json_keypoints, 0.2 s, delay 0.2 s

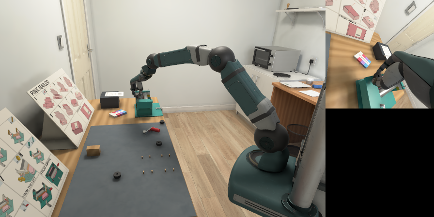R 758 -67 128, 2 -2 -100, 100 -9 3, 10, tips 15 29 124, 15 63 125, 7 45 63. Base. Camera 18 776 527, 51 -76 -39, -83 -56 1
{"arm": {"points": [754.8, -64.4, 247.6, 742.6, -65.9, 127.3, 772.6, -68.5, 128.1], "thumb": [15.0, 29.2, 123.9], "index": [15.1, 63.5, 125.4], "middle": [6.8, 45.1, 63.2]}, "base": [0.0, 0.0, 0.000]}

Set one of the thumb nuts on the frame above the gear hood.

{"arm": {"points": [754.7, -64.5, 243.6, 747.7, -66.2, 123.4, 767.6, -68.0, 124.0], "thumb": [15.3, 36.2, 122.1], "index": [16.1, 56.4, 123.5], "middle": [6.8, 45.2, 63.5]}}
